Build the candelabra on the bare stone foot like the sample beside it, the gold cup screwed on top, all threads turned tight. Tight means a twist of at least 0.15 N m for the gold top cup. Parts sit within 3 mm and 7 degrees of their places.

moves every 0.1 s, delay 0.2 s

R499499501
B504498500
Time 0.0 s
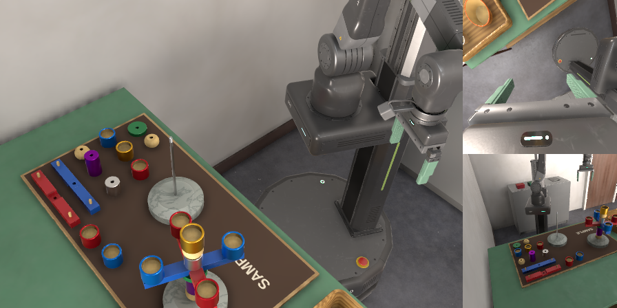C546 R597702442500600500475500597110e590607527

B513493500
B525485500
B537479500
B545474500
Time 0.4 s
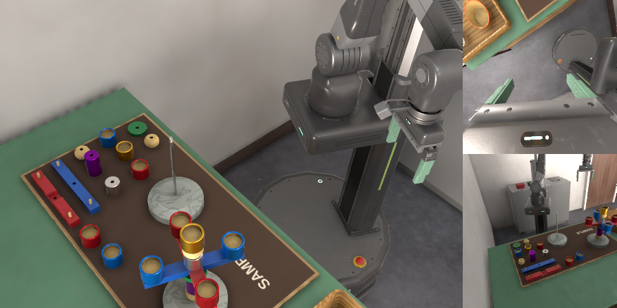C546 R594702443500600500475500597110e588607528

B550471500
B551470500
B548472500
B543476500
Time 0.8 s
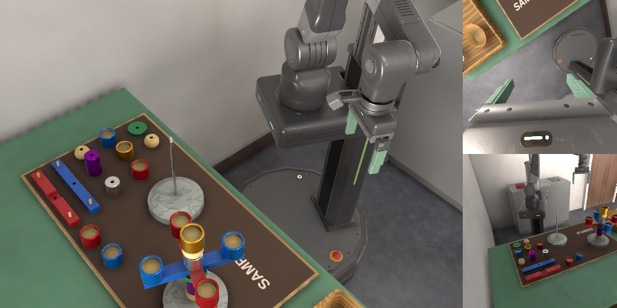C546 R571702450500600500475500597110e567607534

B535480500
B524486500
R502500501 B511493500
hold
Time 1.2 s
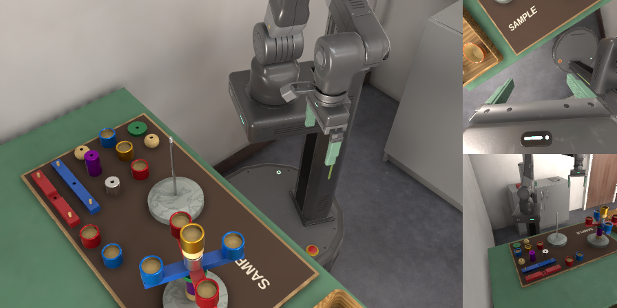C546 R550702455500600500475500597110e545607540

hold
hold
hold
R487506510500503498500
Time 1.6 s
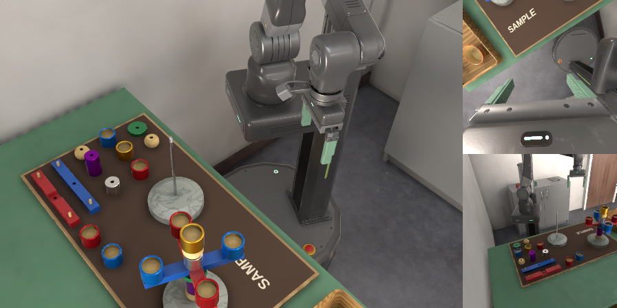C546 R550703456500600500475500597110e542608541

R476514519501507495460
R467520525501509493460
R464523528501511493460
R462524530501512493500
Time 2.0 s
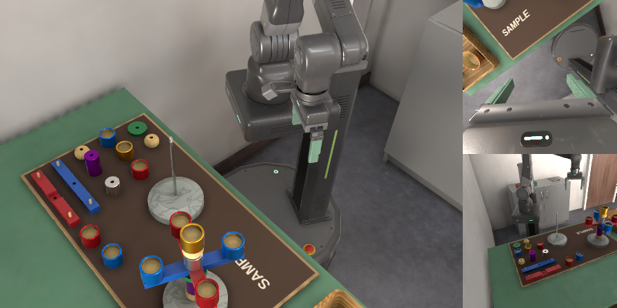C546 R543707461505600501482500598110e540607543

R462524530500511493500
R462524529500511493472
R462524529500511492500
R461524529500511492500
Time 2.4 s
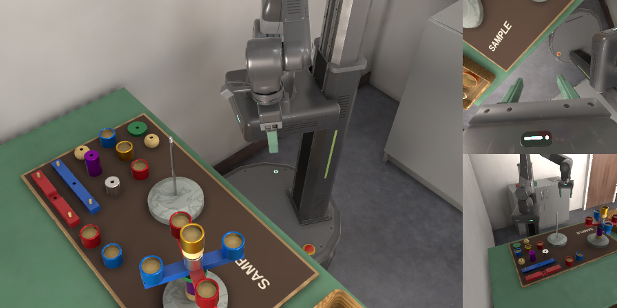C546 R527718474517599500499501600070e535606547

R461523529500511493500
R462523529499511493500
R462524528499511493500
R462524528499511493500
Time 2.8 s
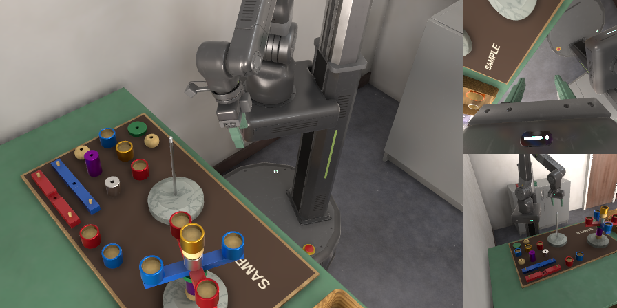C546 R510728486528596495516500599061e529606546

R462524528498511493500
R461523528498511494500
R461523528498511494500
R462523528497511494500
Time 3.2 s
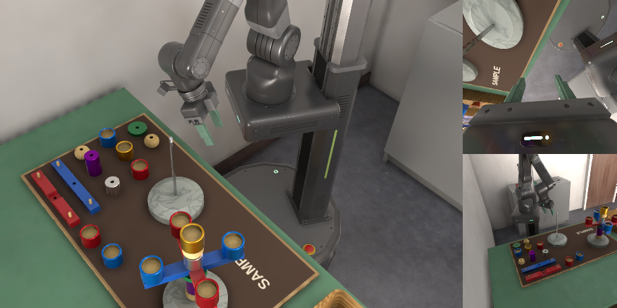C546 R493739498538592487533500594061e516609540

R462523528497511494500
R462523527497511494500
R461524527496512493500
R461524527496512494500
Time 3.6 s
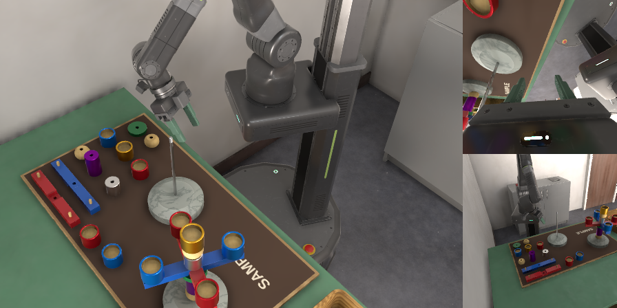C546 R475749510544587475549500587061e496616538

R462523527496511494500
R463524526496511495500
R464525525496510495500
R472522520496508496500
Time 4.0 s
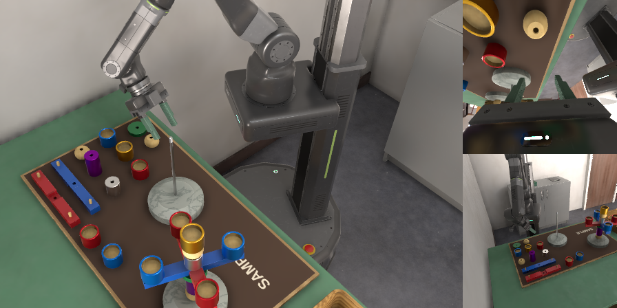C546 R458760522547580462564500577061e473627543

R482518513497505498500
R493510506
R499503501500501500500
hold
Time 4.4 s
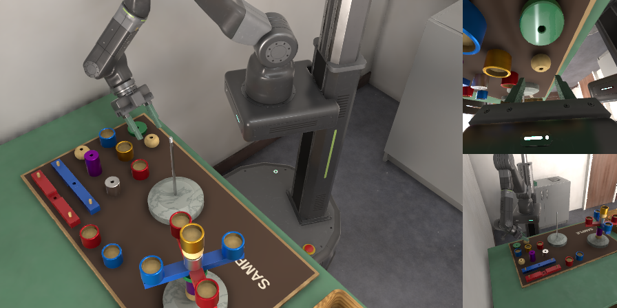C546 R447769530547575453571500570061e457638551

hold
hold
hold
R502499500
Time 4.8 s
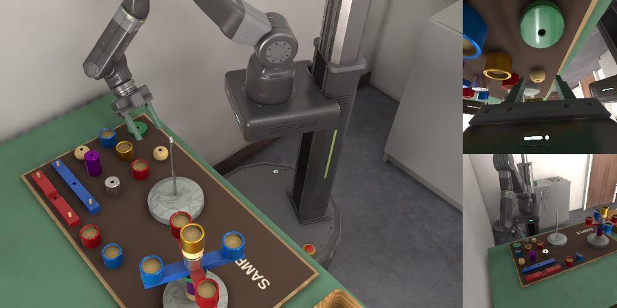C546 R447770530546575453572500570061e456639552

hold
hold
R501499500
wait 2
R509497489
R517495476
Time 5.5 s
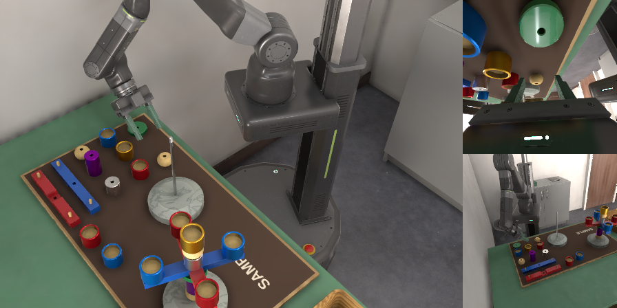C546 R447769529546575453572500570061e457639551

R523494467
R525496464
R521501471
R514505481500500500500
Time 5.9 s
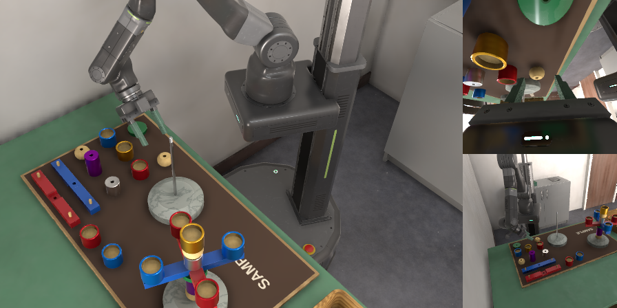C546 R453768521546575453572500570061e461636545

R507505491
hold
hold
hold
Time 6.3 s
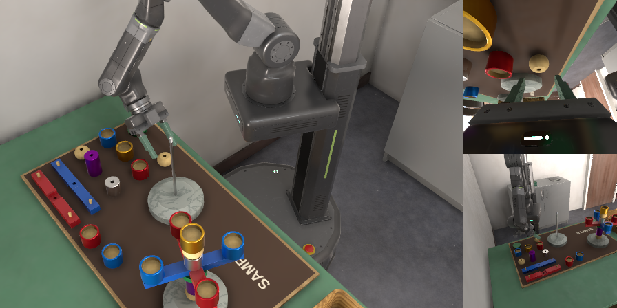C546 R460769511546575453572500570061e463636539

hold
hold
R500509500
R500519501
R500523501
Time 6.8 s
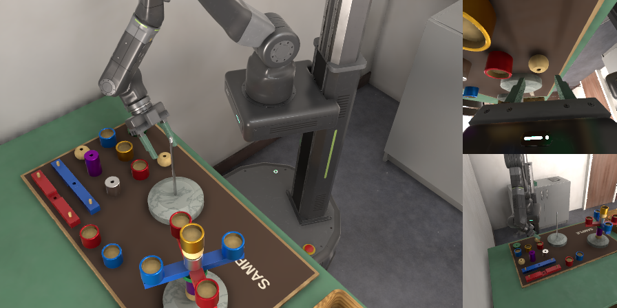C546 R460770511546575453572500570061e463636539

R501520500
R501512500
hold
hold
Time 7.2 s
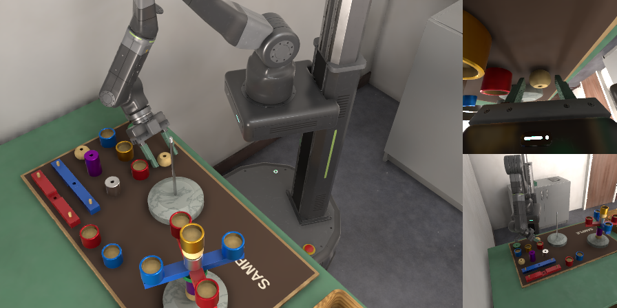C546 R459779511546575453572500570061e457643537

R501499501500500501460
R501499501500500500460
R501499500500500500460
R500500500500500500460
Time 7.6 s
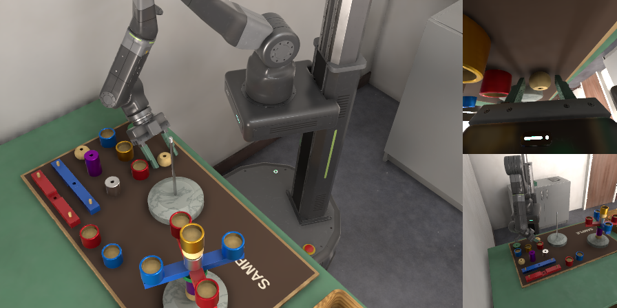C546 R459779511546575453572500570060e457644536

R501500500500500500490
R501500501500500500490
R501500501500500500490
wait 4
R501485497
R502469494
